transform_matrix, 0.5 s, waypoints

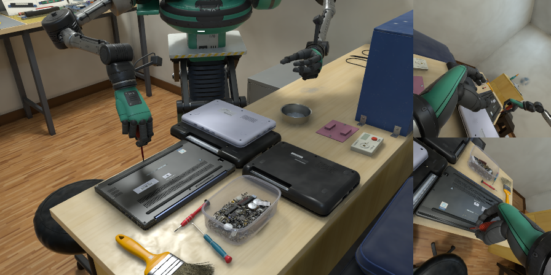R 532 -232 89, -11 -13 -99, 88 45 -15, 9, tips 17 32 124, 25 58 125, 7 56 125, -10 43 56, -22 42 51. L 363 211 207, 37 -93 -2, -93 -36 -3, 42, tips 15 -18 124, 23 -75 126, 6 -75 125, -10 -40 66, -21 -39 60. Base. Camera 1373 -137 584, -85 8 -51, 11 99 -2
right matrix: -0.466 0.878 -0.107 0.532 0.883 0.453 -0.126 -0.232 -0.062 -0.153 -0.986 0.089; gripper: 0.009; thumb: 0.017 0.032 0.124; index: 0.025 0.058 0.125; middle: 0.007 0.056 0.125; ring: -0.010 0.043 0.056; little: -0.022 0.042 0.051
left matrix: -0.023 -0.931 0.365 0.363 -0.031 -0.364 -0.931 0.211 0.999 -0.033 -0.021 0.207; gripper: 0.042; thumb: 0.015 -0.018 0.124; index: 0.023 -0.075 0.126; middle: 0.006 -0.075 0.125; ring: -0.010 -0.040 0.066; little: -0.021 -0.039 0.060
base: 0.000 0.000 0.000

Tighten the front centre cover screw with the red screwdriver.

right matrix: -0.346 0.930 -0.125 0.532 0.936 0.333 -0.112 -0.232 -0.062 -0.155 -0.986 0.087; gripper: 0.001; thumb: 0.018 0.049 0.119; index: 0.022 0.048 0.122; middle: 0.006 0.053 0.124; ring: -0.010 0.044 0.056; little: -0.021 0.042 0.050
left matrix: -0.022 -0.931 0.365 0.363 -0.031 -0.364 -0.931 0.211 0.999 -0.032 -0.021 0.207; thumb: 0.015 -0.018 0.125; ring: -0.010 -0.041 0.066
